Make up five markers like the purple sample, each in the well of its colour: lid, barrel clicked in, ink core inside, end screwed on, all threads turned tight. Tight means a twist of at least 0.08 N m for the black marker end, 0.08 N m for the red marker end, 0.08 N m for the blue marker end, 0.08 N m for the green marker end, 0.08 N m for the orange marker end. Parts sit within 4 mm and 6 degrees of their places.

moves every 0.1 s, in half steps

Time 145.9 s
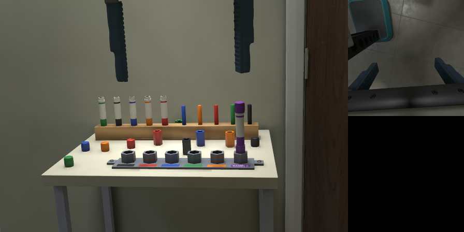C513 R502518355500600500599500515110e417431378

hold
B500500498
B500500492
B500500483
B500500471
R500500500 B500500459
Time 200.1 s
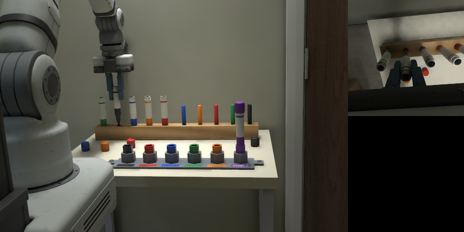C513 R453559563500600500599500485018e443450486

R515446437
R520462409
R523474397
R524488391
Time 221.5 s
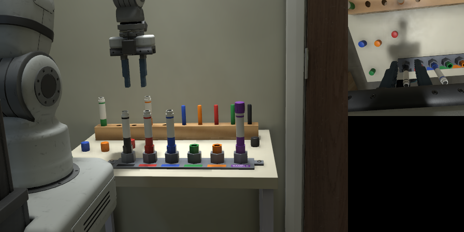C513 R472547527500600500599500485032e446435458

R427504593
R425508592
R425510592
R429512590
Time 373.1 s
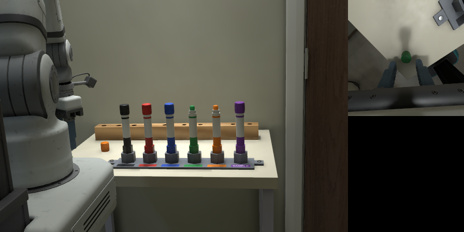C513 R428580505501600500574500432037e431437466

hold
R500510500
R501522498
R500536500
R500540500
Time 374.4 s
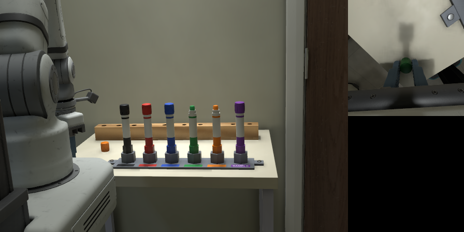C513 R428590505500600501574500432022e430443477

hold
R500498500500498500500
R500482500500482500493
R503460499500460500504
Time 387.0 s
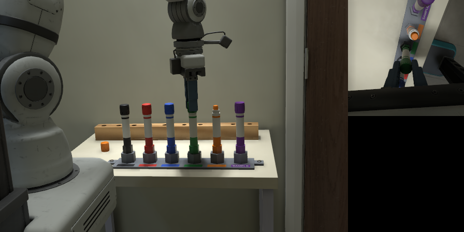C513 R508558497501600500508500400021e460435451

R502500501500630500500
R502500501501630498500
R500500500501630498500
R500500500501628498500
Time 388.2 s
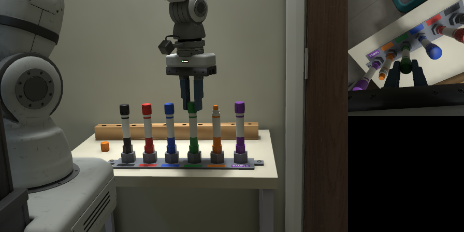C513 R508558498500600500417500555021e461435451

hold
R500498500498500499510
hold
R500500500500500500500
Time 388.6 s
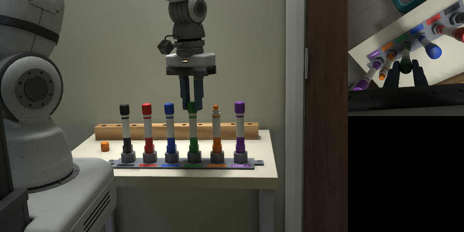C513 R508558498500600499417501556023e461435451

hold
R500500500500496500500
R500498500500472500500
R498498499500444500500
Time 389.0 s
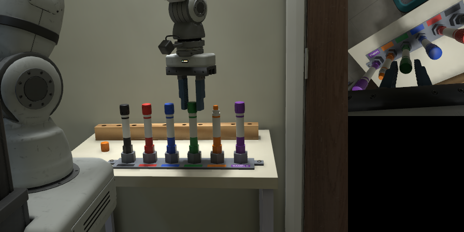C513 R508558498500600500413501550031e461435451

R498500499500412500500
R500500500500388500500
R500500500500376500500
R500500500500372500500
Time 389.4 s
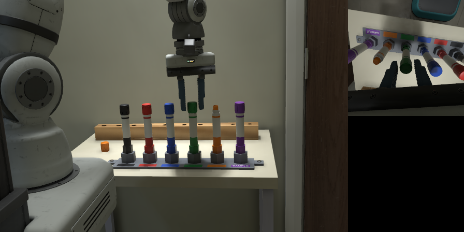C513 R508558498501600500402501482031e460435451

R498500499500372500500
R498500499499372502500
R498500499499372502500
R500500500499372502500
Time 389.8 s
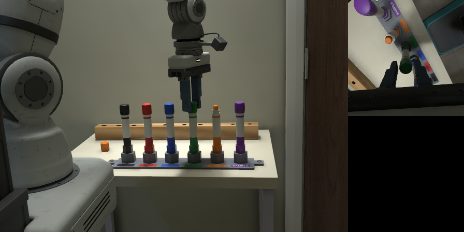C513 R508558497501600500452500412031e460435451

R500500500500372500500
R501500498500372500500
R501500498500372500500
R501498498499374502500
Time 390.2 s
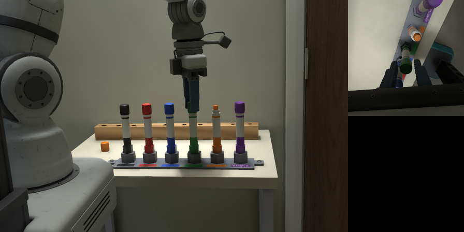C513 R508558497501600500537500407031e460435451

R500498500499374502500
R500500500500372500500
R500500500500372500500
R501500498500372500500
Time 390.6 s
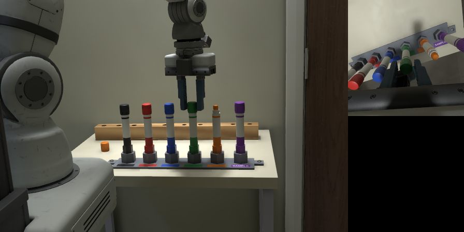C513 R508558497501600500595499469031e460435451

R500500500499372502500
R500500500499372502500
R502500501500372500500
R502500501502372501500
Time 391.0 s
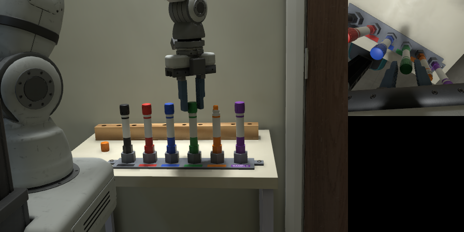C513 R508558497500600500584500554031e460435451

R500500500500374500500
R500498500500374500500
R500498500500372500500
R502500501500376500500
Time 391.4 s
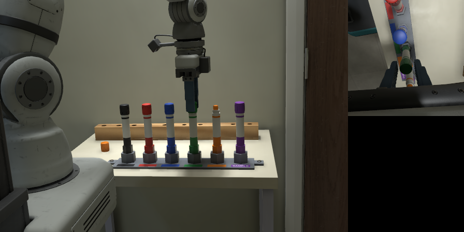C513 R508558497500600500512500599031e460435451

R502500501500400500500
R499500502500428500484
R498498499500460500500
R500500500
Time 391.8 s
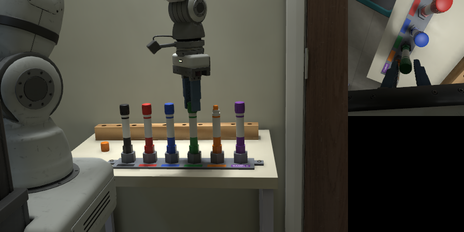C513 R508558498501600500459501591024e460435451

hold
hold
R500500500
R500500500500506500493
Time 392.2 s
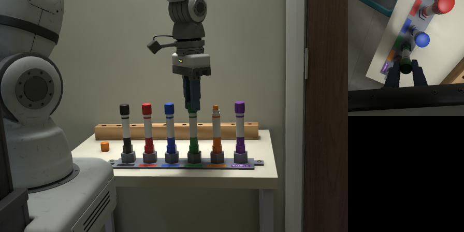C513 R508558498501600500458501591021e460435451

R500500500500528500504
R500500500500556500500
R501500498500588500500
R501500498500612500500
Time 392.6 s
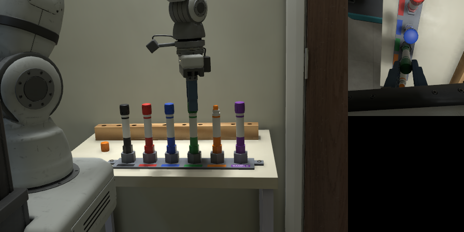C513 R508558497500600500502500600021e461435451

R500500500500624500500
R498500499500628500500
R498500499501628498500
R498500499501628498500
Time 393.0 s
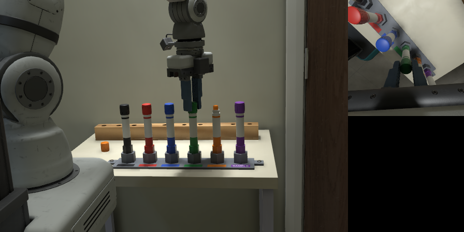C513 R508558497501600500578500563021e460435451

R500500500500628500500
R500500500500628500500
R500500500500628500500
R500500500500628500500
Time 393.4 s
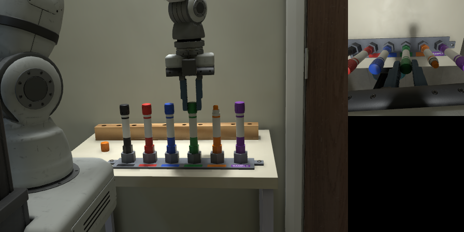C513 R508558497500600500598500479021e460435451

R500500500500628500500
R500500500500626500500
R499500502500626500500
R499500502500628500500
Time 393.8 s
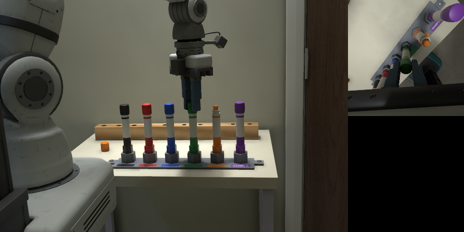C513 R508558497500600500547500412021e461435451

R499500502500628500500
R500500500501628498500
R500500500501628498500
R500500500500628500500
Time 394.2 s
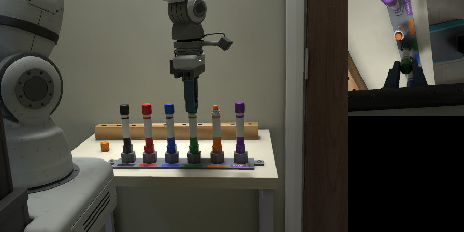C513 R508558497501600500461500408021e460435451

R500500500500628500500
R500500500500628500500
R500500500500628500500
R502500501500628500500
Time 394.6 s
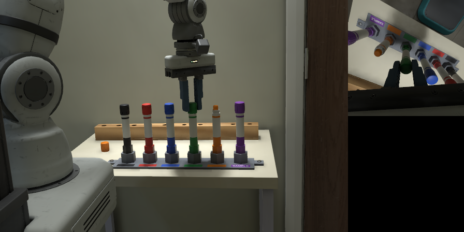C513 R508558498500600500404500471021e460435451

R502500501500628500500
R500500500500622500500
R500500500500600500500
R500500500500572500500
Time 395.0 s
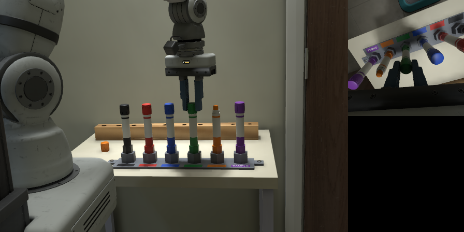C513 R508558498500600500411500545021e461435451

R500500500500540500500
hold
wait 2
R500500500500500500510
hold
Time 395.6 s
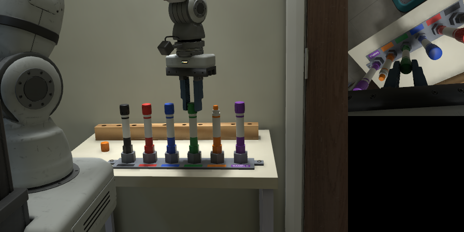C513 R508558498500600500417500555021e461435451

hold
hold
hold
hold
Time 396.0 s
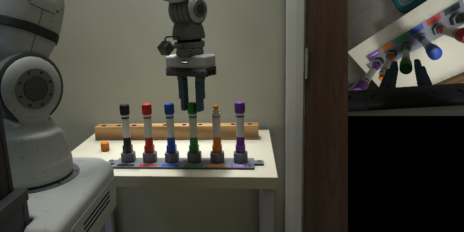C513 R508558498500600500417500555031e461435451

R500500500500486500500
R500500500500460500500
R500500500500428500500
R500500500500398500500
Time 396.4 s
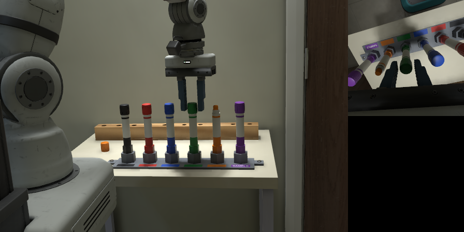C513 R508558498500600500406500533031e461435451

R500500500500382500500
R497500501500374500500
R498498499500374500500
R498498499500374500500
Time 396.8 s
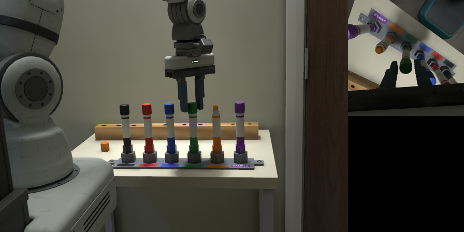C513 R508558498501600500413501451031e460435451

R500500500499374502500
R500500500499374502500
R500500500500374500500
R499500497500374500500
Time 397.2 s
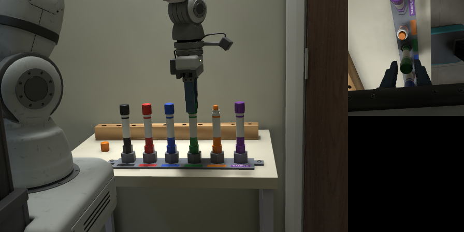C513 R508558498501600500491500400031e460435451

R499500497500388500500
R500500500500412500500
R500500500500446500481
R500500500500476500500
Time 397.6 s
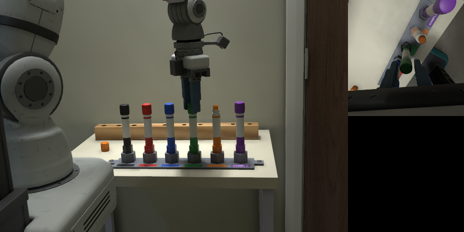C513 R508558497501600500543500410026e460435451

hold
hold
R500500500500500500500
hold
R500502500500514500500
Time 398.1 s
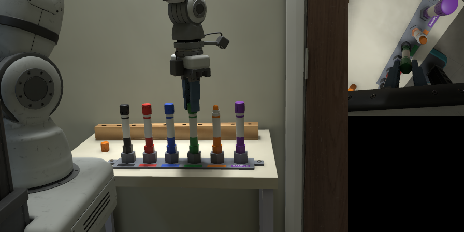C513 R508558497501600500544500410021e460435451

R500506500500540500500
R500512500500572500500
R500516500500602500500
R500518500500620500500
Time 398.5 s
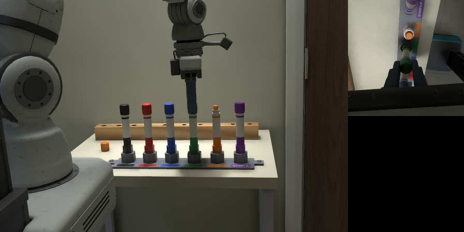C513 R508558497501600500492500400021e461435451

R500518500500626500500
R500518500500628500500
R500518500499628502500
R500518500499628502500
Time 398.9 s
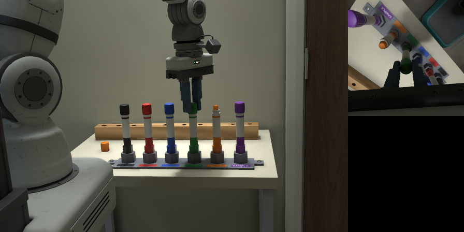C513 R508559498501600500419501442022e461436451

R502516501500628500500
R500514500500628500500
R500514500500628500500
R500514500500614500500
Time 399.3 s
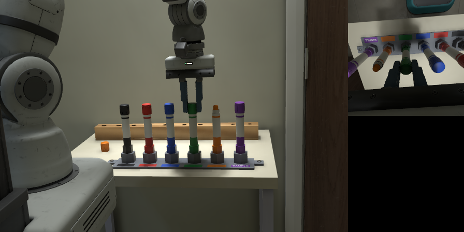C513 R508559498501600500401501514021e461436452

R500514500500590500500
R500514500500558500500
hold
hold
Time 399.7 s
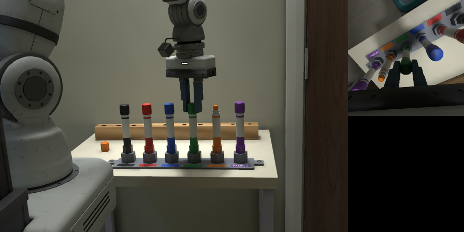C513 R508559498501600500416501555021e461436452

hold
R500508500
R500504500500502500511
R500502500
hold
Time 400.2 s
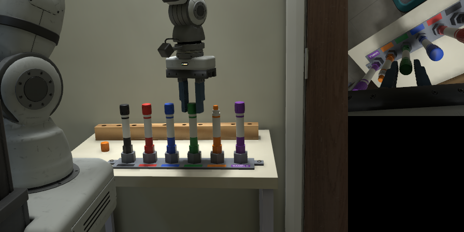C513 R508559498501600500417501555032e461436452

hold
R500496500500496500500
R500480500500478500500
R499462502500456500500
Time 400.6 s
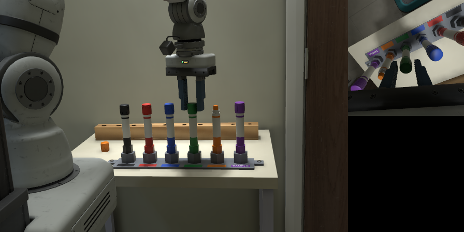C513 R508558498501600500414501551032e461435451

R493446503500432500500
R482444510500416500505
R454460526500406500500
R425482543499404502500
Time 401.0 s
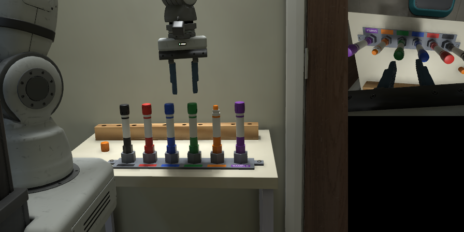C513 R502548501501600500400501491037e454433446

R405504557499404502500
R400516561499406502500
R398528560500406500500
R398534560502406501500
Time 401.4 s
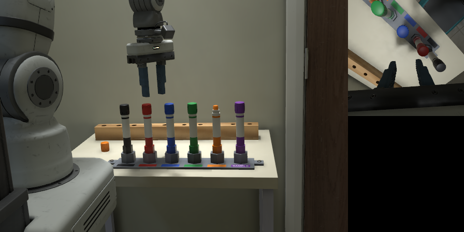C513 R485550511501600500422501438037e449433450

R401540559501406503500
R404546558501406503500
R405552557500404500500
R406558555500404500500
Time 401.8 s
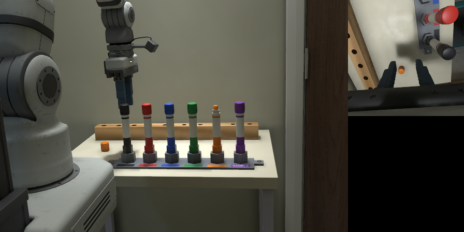C513 R463560524501600500485500401037e445435460

R412564552501406503500
R422570546501408503500
R440570536501412503500
R457564525502422501500
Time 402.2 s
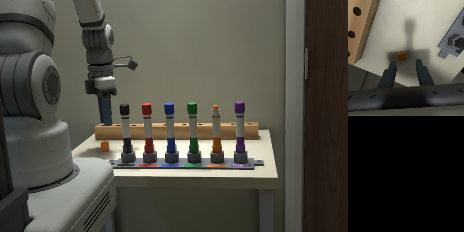C513 R448574533500600500546500411037e441442475

R478548513502442501500
R492532505500462500500
R499516502500482500500
R500506500
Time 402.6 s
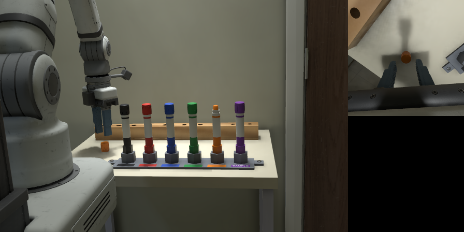C513 R446580534501600500565500424037e440446481

hold
R501498498500500500500
R500500500
R500506500
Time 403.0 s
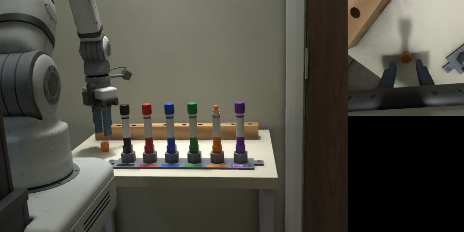C513 R446580534501600500565500424037e441445481

R500514500
R500526500
R500538500
R501542498
